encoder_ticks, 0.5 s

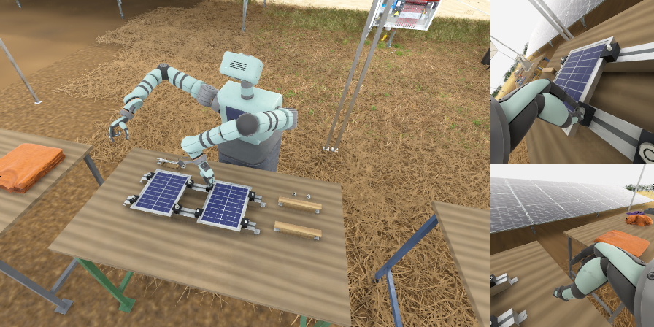R joints 121 119 -119 111 -112 33 -101, 517 -472 190, 49 50 -71, 71 -70 -1, 35, tips 13 7 105, 13 71 105, 5 36 62. L joints 126 16 -112 84 -110 114 -59, 474 14 79, 1 5 -100, -21 -98 -5, 2, tips 13 -29 104, 15 -49 106, 5 -38 53. Torso joints 204. Base. Camera 1089 499 966, -65 -31 -70, -46 89 3
3422,3401,698,3316,774,2418,899,35,13,7,105,13,71,105,5,36,62,3478,2230,776,2999,796,3348,1372,2,13,-29,104,15,-49,106,5,-38,53,204,0,0,2048

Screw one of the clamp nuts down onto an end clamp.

3421,3400,697,3316,772,2416,902,35,13,7,105,13,72,105,5,37,62,3509,2383,765,3320,551,3021,1224,0,14,-41,99,16,-34,100,5,-38,53,204,0,0,2048
